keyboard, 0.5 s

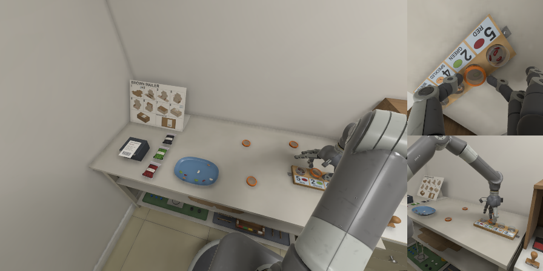R 605 702 402, 0 100 1, -50 -1 87, 53, tips 0 -39 176, 30 112 167, 0 37 178, -30 111 168. Base. Camera 764, 0 73 68, 100 0 0

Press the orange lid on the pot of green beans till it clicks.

> a18 r15 w29 i2 j1 z11 thumb 0 -3 0 index 0 13 -10 middle 0 3 0 ring 0 13 -10
